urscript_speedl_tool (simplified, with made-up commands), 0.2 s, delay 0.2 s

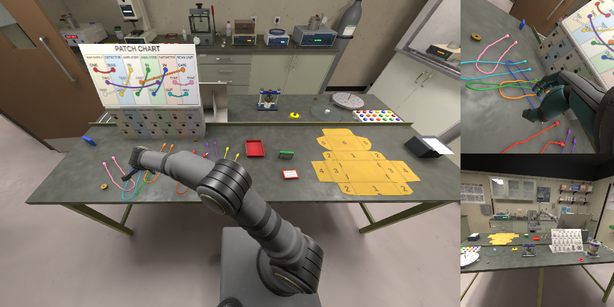R -341 554 382, -2 100 4, -54 -5 84, 40, tips 13 13 104, 20 66 106, 5 65 105. Base. Head 0 50. Camera 687, 0 77 64, 100 0 0

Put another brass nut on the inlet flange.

speedl(in_tool([0.001, -0.002, -0.001, 0.00, 0.00, 0.00]), a=5)
rq_move(129)
set_thumb([0.000, 0.000, 0.000])
set_index([0.000, 0.000, 0.000])
set_middle([0.000, 0.000, 0.000])
set_base([-0.005, 0.235, 0.01])
set_head([0.00, 0.00])
